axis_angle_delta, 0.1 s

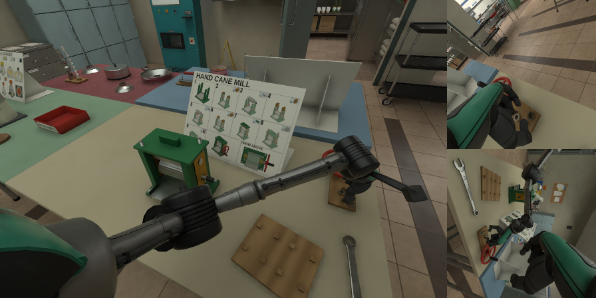R 469 -300 1081, 80 16 -58, -19 98 1, 26, tips 15 19 124, 15 76 125, 6 43 74, -10 40 66, -21 39 60. L 575 -119 849, 0 1 -100, -87 49 0, 16, tips 17 -26 107, 17 -69 108, 6 -44 75, -10 -40 66, -21 -39 60. Base. Head 26 33. Camera 135 38 1307, 68 36 -64, 43 -90 -5

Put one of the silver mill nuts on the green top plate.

right position: 0.0 0.1 0.0; gripper: 2.6; thumb: 0.0 0.0 0.0; index: 0.0 0.0 0.0; middle: 0.0 0.0 0.0; little: 0.0 0.0 0.0
left position: 0.0 -0.1 -0.4; rotation: -0.42 0.43 0.79 0.6; gripper: 1.5; thumb: 0.0 0.0 0.0; index: 0.0 0.0 -0.1; middle: 0.0 0.1 0.0; ring: 0.0 0.0 0.0; little: 0.0 0.0 0.0
base: 0.0 0.0 0.0
